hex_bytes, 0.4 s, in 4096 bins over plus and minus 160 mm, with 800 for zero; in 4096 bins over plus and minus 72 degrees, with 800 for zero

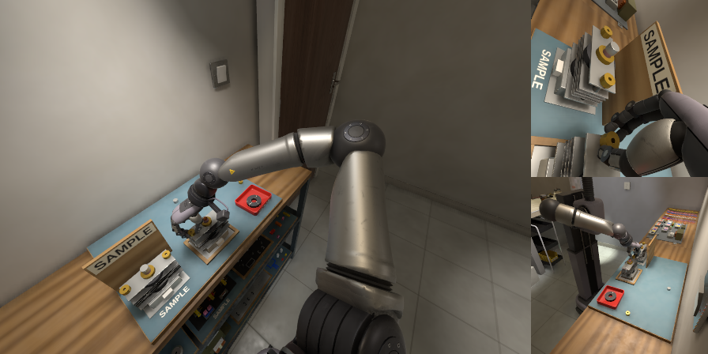R -203 462 288, 0 100 0, -95 0 -30, 12, tips 12 27 104, 20 51 105, 5 52 105, -8 36 47. Base. Camera 584, 0 67 74, 100 0 0

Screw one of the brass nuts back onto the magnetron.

8037F77FF8017FC85FC087FB78581480885880B80184980E800800800800800800
